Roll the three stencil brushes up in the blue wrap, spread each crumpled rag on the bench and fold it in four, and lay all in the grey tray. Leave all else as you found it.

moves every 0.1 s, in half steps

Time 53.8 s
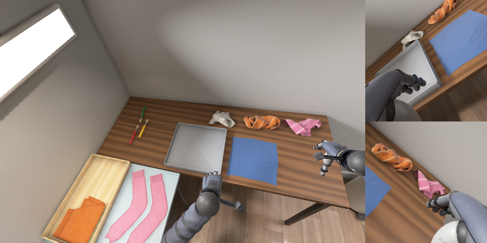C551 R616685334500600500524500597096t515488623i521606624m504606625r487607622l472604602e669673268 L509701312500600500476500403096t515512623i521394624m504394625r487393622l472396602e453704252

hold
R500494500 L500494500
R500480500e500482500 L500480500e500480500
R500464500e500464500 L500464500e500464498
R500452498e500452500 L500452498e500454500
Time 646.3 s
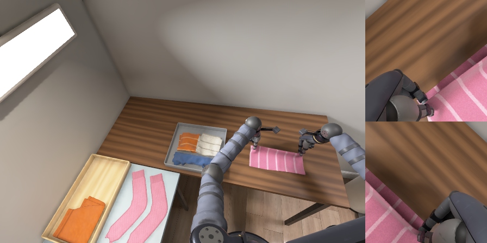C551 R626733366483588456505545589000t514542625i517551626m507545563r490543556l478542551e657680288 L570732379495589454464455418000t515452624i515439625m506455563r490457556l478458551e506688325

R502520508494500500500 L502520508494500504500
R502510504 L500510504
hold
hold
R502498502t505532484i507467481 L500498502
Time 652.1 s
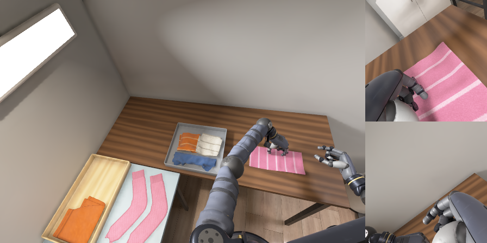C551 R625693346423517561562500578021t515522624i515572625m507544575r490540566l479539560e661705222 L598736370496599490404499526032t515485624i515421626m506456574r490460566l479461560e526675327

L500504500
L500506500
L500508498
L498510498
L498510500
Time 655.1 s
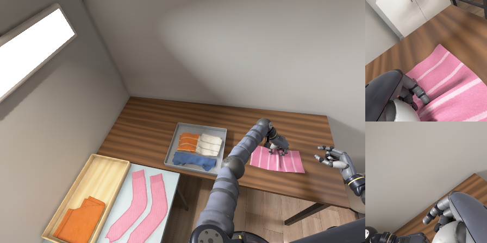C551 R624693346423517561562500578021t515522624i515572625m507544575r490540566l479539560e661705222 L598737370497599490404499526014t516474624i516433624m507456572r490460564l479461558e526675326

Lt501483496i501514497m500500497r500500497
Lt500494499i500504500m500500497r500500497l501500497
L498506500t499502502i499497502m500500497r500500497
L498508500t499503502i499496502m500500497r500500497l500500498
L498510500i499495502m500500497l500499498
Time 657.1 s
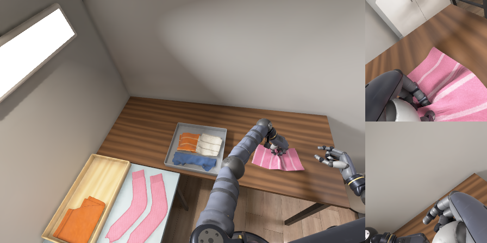C551 R625693346423517561562500578021t515522624i515572625m507544575r490540566l479539560e661705221 L598737370497599490404499526000t516460621i517444622m506457570r490460562l479460556e526676326

Lt500499500i500500501m500500497r500500497l500499498
L498508500t500501501i500498501m500500497r500500497l501499498
L498510502t500503502i499497502m500500497l500499498
Lt500503502r500499499
Lt500505502i499495502m500500501r500500501l500500501
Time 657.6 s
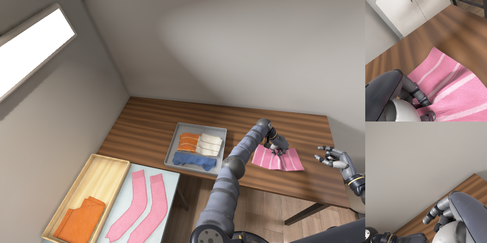C551 R624693346423517561562500578021t515522624i515572625m507544575r490540566l479539560e661705222 L598737370497599490404500526000t516460622i517444623m506457565r490459558l479459553e527675326

Lt499507502i498493502m500500509r500500508l500502507
Lt499509503m500500506r500501505l500501504
L496510500t499507502i499495502m500499506r499500505l500501505
Lt500501501i500498501l500500501
Lt501494499i501505499m500500499r500499499l501500499
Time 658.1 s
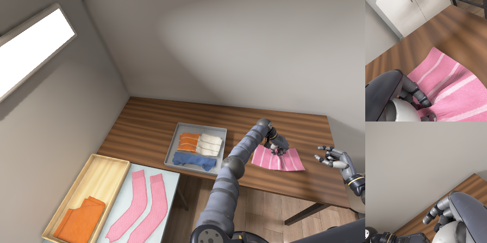C551 R625693346423517561562500578021t515522624i515572625m507544575r490540566l479539560e661705221 L598737370497599490404500526000t516463623i516441624m507456573r490460565l478461559e526676326

Lt500491498i501508498m500500497r500500497
Lt500490497i501509497r500500497l501500497
Lt500491497i501508497m500500497r500500497
Lt501489496i502510496m500500497r500500497l500500498
Lt501486495i502513495m500500497l500500498
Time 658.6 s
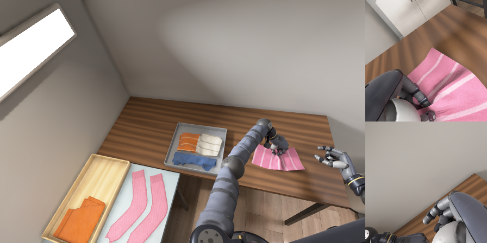C551 R624693346423517561562500578021t515522624i515572625m507544575r490540566l479539560e661705222 L598737370497599490404499526000t516460623i516445624m507456569r490460561l479461555e526676326

Lt502483493i503516493m500500497r500500497l500499498
Lt502477490i504521490m500500497l500499498
Lt503476489i505523489m500500497r500499497l500499498
Lt503475488m500500497l500499498
Li505524488m500499498
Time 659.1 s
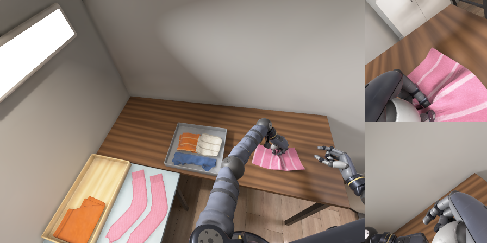C551 R624693346423517561562500578021t515522624i515572625m507544575r490540566l479539560e661705222 L598737370497599490404499526000t516459623i516445624m507456564r490459557l478459552e526676326

Lt503474488m500499498r500499499l500499499
hold
Li505525488r499499499
Lr499499499
Lt503474487
Li505525487r500499500
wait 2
L498506500
L498498500
L498486500e486492509
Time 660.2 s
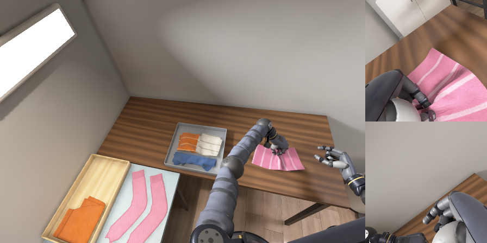C551 R625693346423517561562500578021t515522624i515572625m507544575r490540566l479539560e661705221 L598736370496599490404499526000t516459623i516445624m507455562r490457556l478458551e526676327

L498470500t503473487e477484515
L498458500504500498500e465486519
L498454500510498496500e453494518
L496448500514496497500e443496516
L494440498518494495500i505526487e437494518
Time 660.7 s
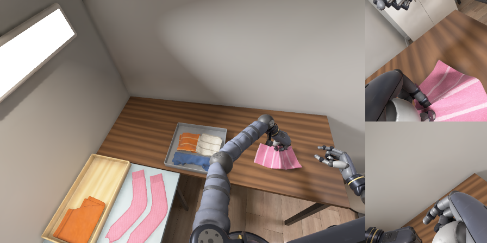C551 R625693346423517561562500578021t515522624i515572625m507544575r490540566l479539560e661705222 L597724370498600498403499524000t516459623i516445624m507455562r490457556l478458551e515673331

L490434500520494493500
L490430502520492493500
L490430504520488495500
L490432504520484497500
L488434506518478499500
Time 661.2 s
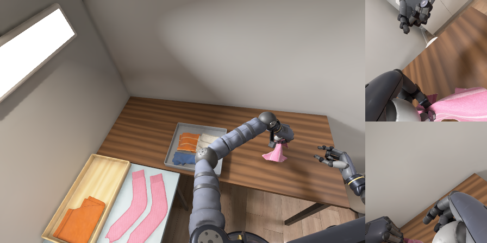C551 R625693346423517561562500578021t515522624i515572625m507544575r490540566l479539560e661706222 L594706372502598518401500513000t516459623i516445624m507455562r490457556l478458551e501669334

L488432510516472499500
L487434514516470501500
L487436514516470501500
L485444513516470501500e484464507
L486450511514468499500e488464508
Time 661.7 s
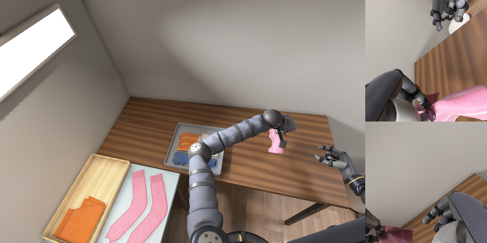C551 R625693346423517561562500578021t515522624i515572625m507544575r490540566l479539560e661705222 L591689376495595532401500485000t516459623i517445624m507455562r490457556l478458551e495660337

L487458514510468500500e500470506
L490464512504466502500
L490466512502466502500
L490468512502466500500
L488470512502466500500
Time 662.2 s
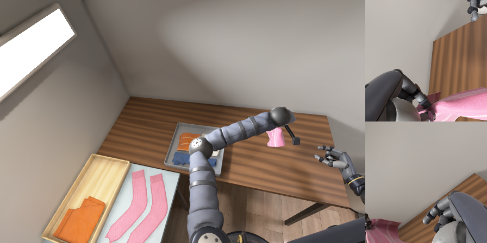C551 R625693346423517561562500578021t515522624i515572625m507544575r490540566l479539560e661705222 L587680379485593532410500456000t516459623i517445624m507455562r490457556l478458551e496654338

L490472512502466502500
L490478512502464502500
L490484510502466502500
L492490508502472502500
L494494506502480502500
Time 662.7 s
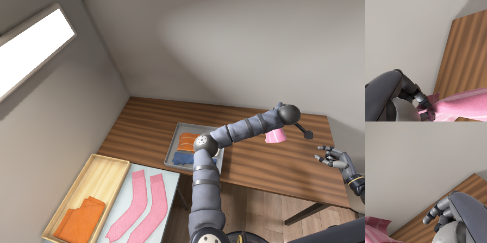C551 R625693346423517561562500578021t515522624i515572625m507544575r490540566l479539560e661705222 L584675381475593527427500432000t515459623i517445624m507455562r490457556l478458551e501650338

hold
hold
L500500500500500500500
hold
hold
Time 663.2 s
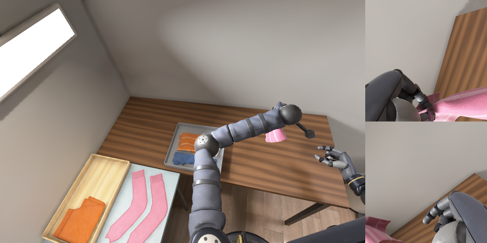C551 R625693346423517561562500578021t515522624i515572625m507544575r490540566l479539560e661705222 L584675382474593527429500430000t515459623i517445624m507455562r490457556l478458551e502649338

hold
hold
hold
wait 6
R484494503500504498500t500499500i500502500
R466488507500508498500t500497500i500503500
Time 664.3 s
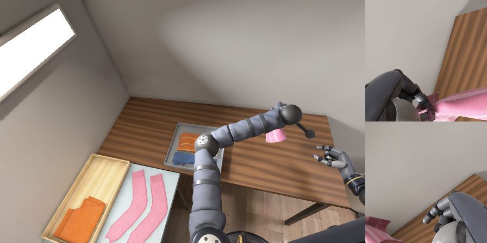C551 R623692347424518563564500577022t515521624i515573625m507544575r490540566l479539560e659707222 L584675382474593527429500430000t515459623i517445624m507455562r490457556l478458551e502649338

R448482512500514498500e413562531
R437480516498518498500t500496500i500504500e392564540
R437482518498518498500e382558544
R441486518498518498500t500496500i500504500e386544542
R447492518498516498500e409528535
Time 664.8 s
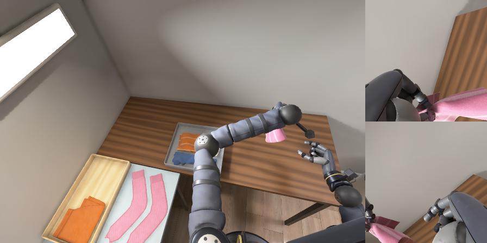C551 R608688351435520573575500566030t515516624i515578625m507544575r490540566l479539560e631722231 L584675382474593527429500430000t515459623i517445624m507455562r490457556l478458551e502649338

R453496518498514498500t500497500i500503500e437514532
R461502527500508500500t500498500e471506531
R469508533500504500500t500497500i500502500e497500534
R475510537e511496534
R477510535e515492533
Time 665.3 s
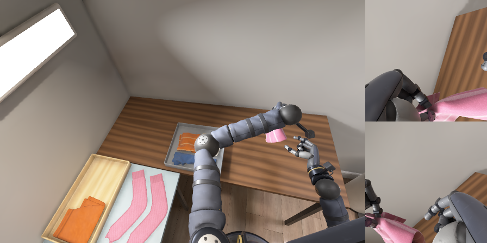C551 R598689360439521577578500562035t515513624i515581625m507544575r490540566l479539560e624724240 L584675382474593527429500430000t515459623i517445624m507455562r490457556l478458551e502649338

R477508531e515492531
R479508525e515494529
R483506523e511494524
R485506521e507494522
R487504516e505494516
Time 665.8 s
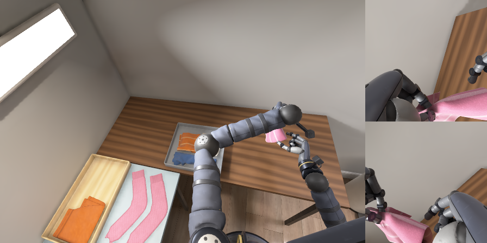C551 R594691366439521577578500562035t515512624i515581625m507544575r490540566l479539560e627722248 L584675382474593527429500430000t515459623i517445624m507455562r490457556l478458551e502649338

R492504510e508496512
hold
hold
hold
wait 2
R496496504t500504500i500497500m500500499
